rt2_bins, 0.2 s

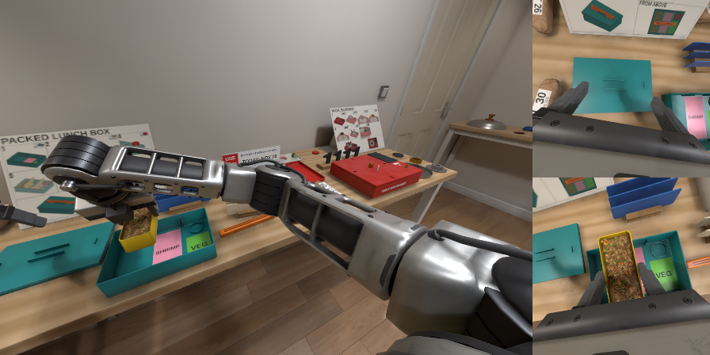R 553 30 1003, 49 -7 -87, -13 -99 1, 58. L 657 271 1010, 51 -18 -84, -34 -94 0, 110. Base. Camera 116 -49 1289, 73 -47 -49, -54 -84 0

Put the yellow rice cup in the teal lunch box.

0 132 153 122 128 128 128 140 128 128 128 128 128 128 0 128 128 128
